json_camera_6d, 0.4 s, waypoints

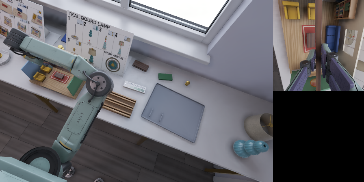R -466 -146 829, -3 20 98, 35 -91 20, 11. Base. Camera 911, 12 -43 -90
{"arm": {"position": [-0.466, -0.146, 0.829], "rotation": [-0.934, -0.353, 0.043, 0.355, -0.914, 0.198], "gripper": 0.011}, "base": [0.000, 0.000, 0.000]}

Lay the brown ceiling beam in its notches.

{"arm": {"position": [-0.467, -0.142, 0.839], "rotation": [-0.935, -0.351, 0.045, 0.346, -0.879, 0.327], "gripper": 0.006}, "base": [0.000, 0.000, 0.000]}
